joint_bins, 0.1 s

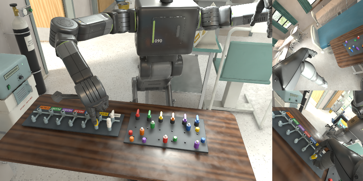R joints 103 42 -115 71 -61 109 26, 445 -336 935, 0 0 -100, -100 -1 0, 23, tips 15 28 124, 23 66 125, 7 67 125, -10 40 62, -22 39 58. L joints 120 65 -65 121 95 -107 56, 354 268 1225, 0 0 -100, -100 0 0, 96, tips 15 12 123, 21 -106 124, 4 -106 125, -13 -107 122, -28 -104 102. Torso joints 285. Base. Camera 1052 -239 1476, -82 8 -57, 9 100 0

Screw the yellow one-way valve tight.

132 128 125 144 109 126 99 63 128 128 128 128 128 128 128 128 128 128 128 129 128 128 129 128 128 128 128 128 128 128 255 128 128 128 128 128 128 128 128 128 128 128 128 128 128 128 128 128 128 128
